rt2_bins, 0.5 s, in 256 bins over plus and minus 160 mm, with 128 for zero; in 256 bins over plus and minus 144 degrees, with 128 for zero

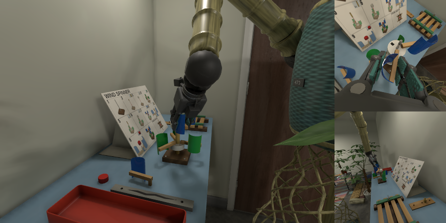R 609 101 174, 27 -58 -76, -92 -39 -3, 34. Base. Camera 565 651 344, 16 -96 -23, -99 -16 0

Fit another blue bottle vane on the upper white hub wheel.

0 128 128 128 128 128 128 128 128 128 128
